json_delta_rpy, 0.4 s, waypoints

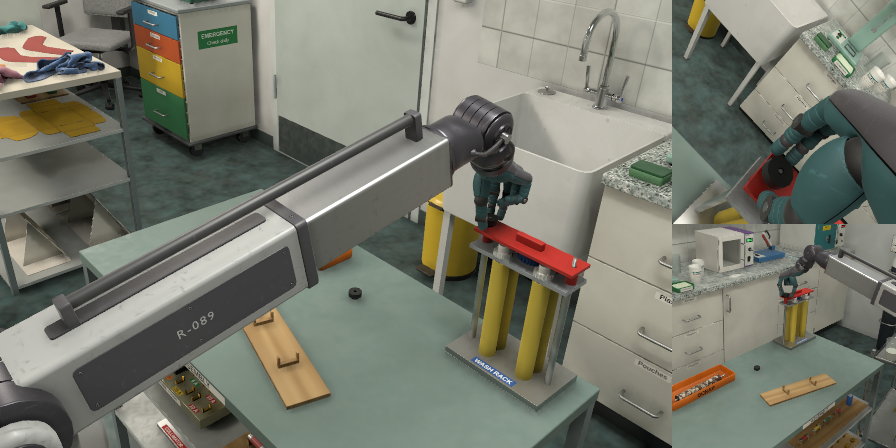R 806 234 273, 0 -1 -100, 88 48 0, 33, tips 15 23 122, 24 71 123, 6 71 123, -9 30 75, -18 32 67. Base. Camera 146 -568 818, 37 79 -49, 91 -41 2

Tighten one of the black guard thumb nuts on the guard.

{"arm": {"position": {"x": 1.9, "y": -0.5, "z": -0.4}, "rotation": {"roll": 0.4, "pitch": -0.2, "yaw": 47.8}, "thumb": {"thumb_x": 0.2, "thumb_y": -0.5, "thumb_z": 0.0}, "index": {"index_x": 0.0, "index_y": -0.1, "index_z": 0.0}, "middle": {"middle_x": 1.0, "middle_y": 0.0, "middle_z": 0.0}, "ring": {"ring_x": 0.2, "ring_y": 0.7, "ring_z": 2.3}, "little": {"little_x": -0.1, "little_y": 0.6, "little_z": 4.1}}}
